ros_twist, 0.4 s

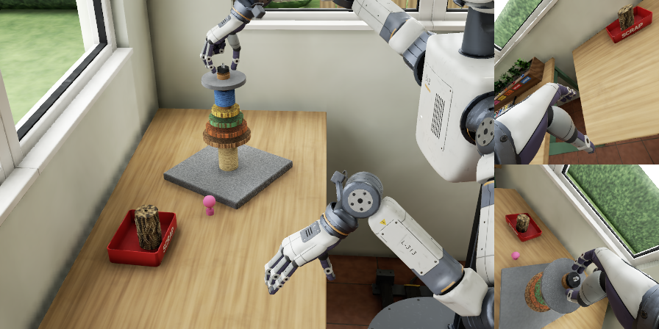R 593 -350 345, 0 -1 -100, 100 10 0, 40, tips 15 19 125, 24 74 125, 6 74 125, -10 40 66, -22 39 59. L 492 320 162, 0 0 -100, -100 0 0, 96, tips 15 12 123, 21 -106 124, 4 -106 125, -13 -107 122, -28 -104 102. Base. Camera 658 1204 958, -7 -86 -51, -99 10 -3

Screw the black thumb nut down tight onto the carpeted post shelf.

right_twist: {linear: {x: 0.001, y: 0.001, z: 0.000}, angular: {x: -0.01, y: 0.00, z: 1.83}}
right_gripper: {position: 0.039}
right_thumb: {thumb_x: 0.000, thumb_y: 0.008, thumb_z: 0.000}
right_index: {index_x: 0.000, index_y: -0.006, index_z: -0.002}
right_middle: {middle_x: 0.000, middle_y: -0.007, middle_z: 0.000}
right_ring: {ring_x: 0.000, ring_y: 0.000, ring_z: 0.000}
right_little: {little_x: 0.000, little_y: 0.000, little_z: 0.000}
left_twist: {linear: {x: 0.000, y: 0.000, z: 0.000}, angular: {x: 0.00, y: 0.00, z: 0.00}}
left_gripper: {position: 0.096}
left_thumb: {thumb_x: 0.000, thumb_y: 0.000, thumb_z: 0.000}
left_index: {index_x: 0.000, index_y: 0.000, index_z: 0.000}
left_middle: {middle_x: 0.000, middle_y: 0.000, middle_z: 0.000}
left_ring: {ring_x: 0.000, ring_y: 0.000, ring_z: 0.000}
left_little: {little_x: 0.000, little_y: 0.000, little_z: 0.000}
cmd_vel: {linear: {x: 0.000, y: 0.000}, angular: {z: 0.000}}
